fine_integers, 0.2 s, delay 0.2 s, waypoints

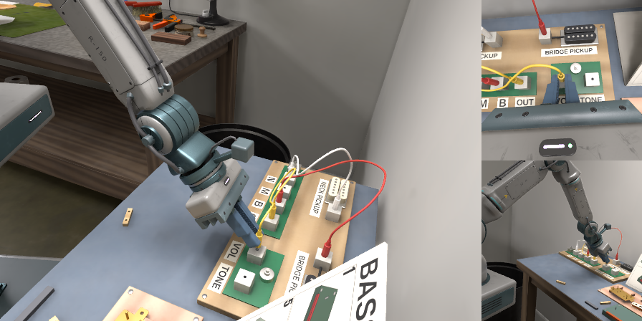R 698 -200 68, 61 -19 -76, -30 -95 0, 10. Camera 660 -571 474, 2 82 -57, 100 3 7
69793,-20017,6804,28227,-4397,10312,954

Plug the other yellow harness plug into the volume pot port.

69795,-20037,5763,28350,-4368,10148,0
